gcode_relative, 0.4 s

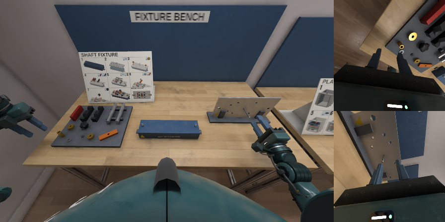R 436 -397 94, 100 -1 -1, 1 1 100, 36. L 390 546 88, 0 -17 -99, 48 -87 15, 44. Base. Head 0 46. Camera 110 0 495, 70 0 -72, 0 -100 0

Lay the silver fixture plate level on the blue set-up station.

T2 G91 G1 X32.3 Y-25.1 Z18.6 A2.4 B0.0 C-5.3 S44.3
